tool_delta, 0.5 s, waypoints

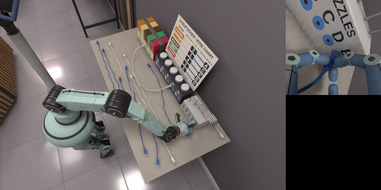R 318 1031 354, 79 48 37, 59 -47 -66, 12, tips 0 -16 132, 9 5 130, -14 8 133. Base. Camera 1086, 0 87 49, 100 1 0

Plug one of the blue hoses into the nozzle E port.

R502501504500501500488t500508495i496497497m510493493 B500500500
